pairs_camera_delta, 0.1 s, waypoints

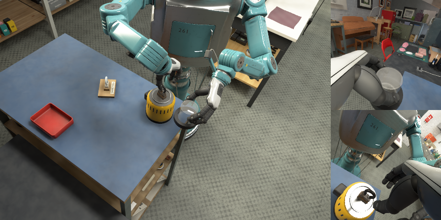R 4 -99 887, -10 59 80, 70 -53 48, 44, tips 15 18 124, 21 77 125, 4 76 126. L 78 1 827, -81 46 35, -21 -80 57, 53, tips 14 -13 124, 21 -80 125, 4 -82 125. Base. Camera 851, 10 -59 -80

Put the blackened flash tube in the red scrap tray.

R: position x=-2 y=+1 z=+4 rotation rx=-0.3 ry=+0.5 rz=+0.0 grip=-7 thumb thumb_x=+0 thumb_y=+5 thumb_z=+0 index index_x=+0 index_y=-5 index_z=+0 middle middle_x=+0 middle_y=-6 middle_z=+0 | L: position x=+0 y=+0 z=+0 rotation rx=+0.3 ry=+0.5 rz=+0.1 grip=-14 thumb thumb_x=+2 thumb_y=-22 thumb_z=-3 index index_x=+0 index_y=+13 index_z=-2 middle middle_x=+0 middle_y=+9 middle_z=-2 | base forward=+0 left=+0 turn_left=+0.0
